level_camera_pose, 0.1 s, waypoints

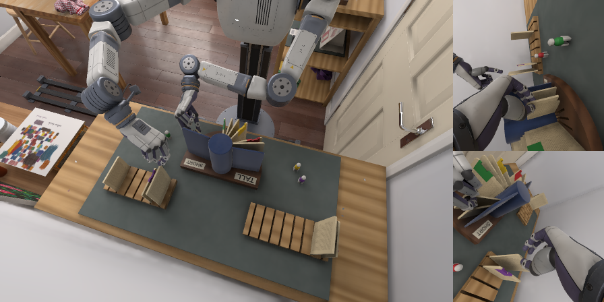R -218 604 279, -5 92 -38, 96 -6 -28, 16, tips 15 31 124, 24 62 126, 6 62 125, -10 40 66, -21 39 59. L -118 685 430, 50 59 -64, 76 4 64, 0, tips 16 -39 124, 24 -54 125, 7 -54 125, -10 -43 56, -22 -41 51. Base. Camera 1678, -1 89 45, 100 1 0
R445651320495592462596494472016t500500500i500500500m500500500r500500500l500500500 L470671357550559436576504564000t500500500i500500500m500500500r500500500l500500500 B500500500

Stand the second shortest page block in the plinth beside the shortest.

R445659316494593463596495472016t499501499i500500499m499500500r500501499 L470674357551556435576504564000t503483494i498509497m499508496r500501500
